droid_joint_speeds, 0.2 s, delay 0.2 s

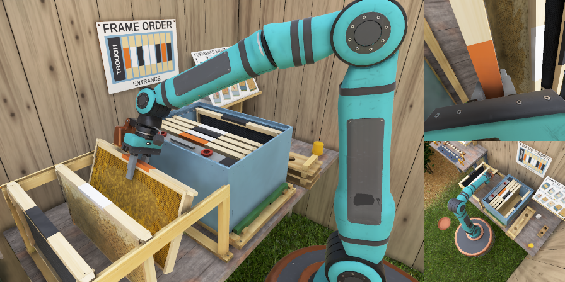R joints -10 5 112 29 58 3, 671 201 270, 6 43 -90, 13 89 44, 27. Base. Camera 95 644 716, 50 -75 -44, -83 -55 -1

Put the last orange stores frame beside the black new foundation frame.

[0.05, -0.05, -0.07, -0.03, 0.13, 0.02, 0.86, 0.000, 0.000, 0.00]
